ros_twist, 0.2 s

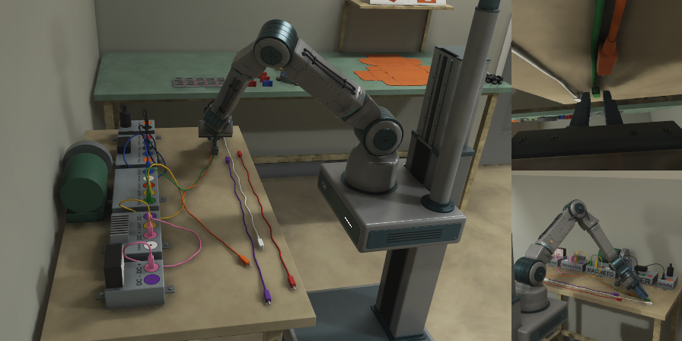R 456 -408 822, -8 -76 -64, 100 -10 0, 19. Base. Camera 715 1209 1580, -22 -85 -48, -97 22 5

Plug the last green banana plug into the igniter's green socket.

twist: {linear: {x: -0.003, y: -0.013, z: -0.021}, angular: {x: 0.00, y: 0.00, z: 0.00}}
gripper: {position: 0.019}
cmd_vel: {linear: {x: 0.000, y: 0.000}, angular: {z: 0.00}}
